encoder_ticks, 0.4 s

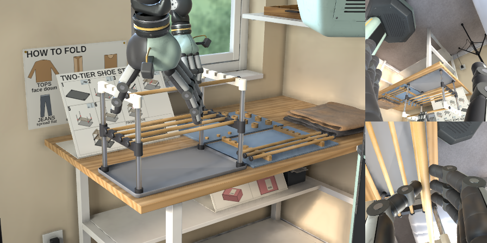R joints -55 130 26 121 -44 10 26, 403 -292 298, -10 14 -99, -56 81 17, 10, tips 0 -15 145, 23 12 147, 0 13 147, -23 13 147. L joints 126 68 -132 108 -71 23 -60, 460 362 404, -4 -26 -96, 99 -14 0, 126, tips 0 76 145, 23 -74 147, 0 -74 147, -23 -74 147. Torso joints 927. Base. Camera 419 1316 666, 0 -96 -29, -100 0 1
1417,3531,2341,3427,1546,2167,2339,10,0,-15,145,23,12,147,0,13,147,-23,13,147,3484,2823,551,3281,1237,2310,1370,126,0,76,145,23,-74,147,0,-74,147,-23,-74,147,927,0,0,2048

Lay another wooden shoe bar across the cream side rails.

1474,3506,2325,3470,1516,2157,2350,28,0,-26,144,23,25,146,0,24,146,-23,23,147,3485,2824,551,3283,1237,2309,1370,126,0,76,145,23,-74,147,0,-74,147,-23,-74,147,927,0,0,2048
